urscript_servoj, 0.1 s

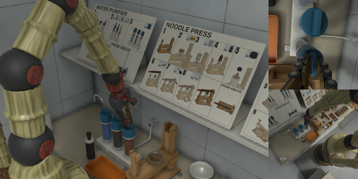R joints -22 3 33 113 -19 15 -65, 503 172 243, 28 3 -96, 93 25 28, 15. Torso joints 340. Camera -119 -680 992, 54 69 -48, 79 -61 -1
servoj([-0.3912, 0.0604, 0.5828, 1.9760, -0.3251, 0.2572, -1.1366])
rq_move(226)
set_torso([0.340])

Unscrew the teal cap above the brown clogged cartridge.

servoj([-0.3916, 0.0531, 0.5835, 1.9804, -0.3371, 0.2543, -1.1456])
rq_move(193)
